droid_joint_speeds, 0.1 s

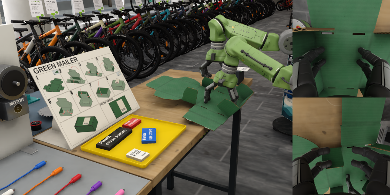R joints -10 15 44 49 128 137 -40, 584 -104 916, 3 0 -100, -100 2 -3, 48, tips 18 -32 131, 18 32 130, -18 32 131, -18 -32 131. L joints -21 -7 40 78 134 121 -22, 508 57 862, 23 0 -97, 97 0 23, 85, tips 18 50 147, 18 -50 146, -18 -50 146, -18 52 146. Torso joints 735. Base. Camera 106 1263 1341, 50 -80 -34, -85 -52 -4

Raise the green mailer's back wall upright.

[0.13, 0.02, 0.07, 0.14, -0.08, 0.27, 0.44, 0.74, 0.000, 0.051, 0.000, 0.000, -0.051, 0.000, 0.000, -0.051, 0.000, 0.000, 0.049, 0.002, 0.11, 0.42, 0.05, -0.63, -0.13, 0.57, -0.45, 0.45, 0.000, 0.000, 0.000, 0.000, 0.000, 0.000, 0.000, 0.000, 0.000, 0.000, 0.000, 0.000, 0.000, 0.000, 0.000, 0.00]
